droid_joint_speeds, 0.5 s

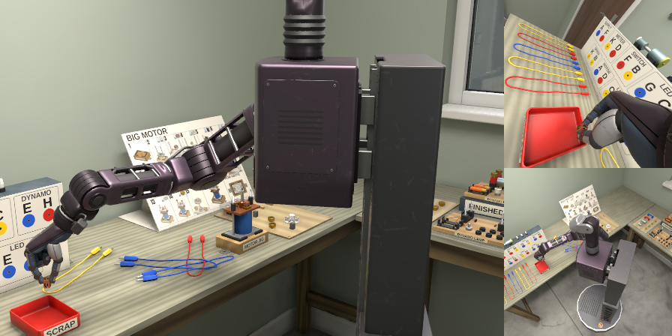R joints 47 25 -63 89 28 -65 44, 557 -40 92, -1 0 -100, 97 25 -1, 2, tips 13 29 104, 13 48 105, 5 38 53, -9 35 47, -18 35 43. Torso joints 750. Base. Camera -28 903 599, 17 -95 -26, -98 -18 0

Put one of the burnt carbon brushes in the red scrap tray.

[-0.05, -0.15, -0.01, -0.24, -0.15, 0.08, 0.10, 1.00, 0.000, 0.000, 0.000, 0.000, 0.000, 0.000, 0.000, 0.000, 0.000, 0.000, 0.000, 0.000, 0.000, 0.000, 0.000, 0.000, 0.000, 0.000, 0.000]
